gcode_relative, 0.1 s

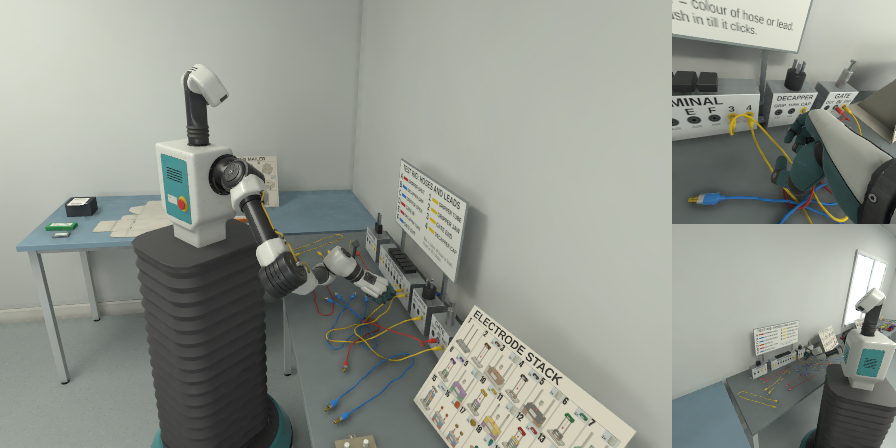R 331 -491 75, 43 1 -90, 26 -96 11, 11, tips 18 28 107, 18 66 108, 6 43 75, -10 40 66, -22 39 60. Base. Camera -767 -1162 846, 73 58 -37, 64 -77 4

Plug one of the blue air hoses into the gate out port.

G91 G1 X8.3 Y16.0 Z-7.8 A0.8 B0.5 C4.4 S11.4
